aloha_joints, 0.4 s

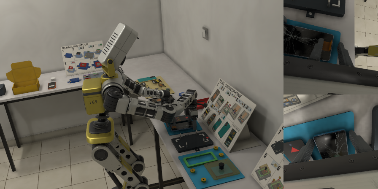R joints 68 6 -76 62 -115 89 50, 516 -18 801, 0 0 -100, 4 -100 0, 88. L joints 34 30 -54 109 -112 63 -32, 379 -22 820, 4 -71 -71, -100 -5 0, 36. Torso joints 380. Base. Camera 120 -1704 1835, 5 91 -42, 99 -10 -10
[0.590, 0.526, -0.948, 1.896, -1.952, 1.105, -0.561, 0.33, 1.181, 0.112, -1.333, 1.074, -2.001, 1.547, 0.877, 0.80, 0.380, 0.000, 0.000, 0.000]

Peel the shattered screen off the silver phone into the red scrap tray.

[0.591, 0.527, -0.947, 1.898, -1.952, 1.106, -0.560, 0.00, 1.182, 0.113, -1.332, 1.077, -2.001, 1.548, 0.878, 0.62, 0.380, 0.000, 0.000, 0.000]
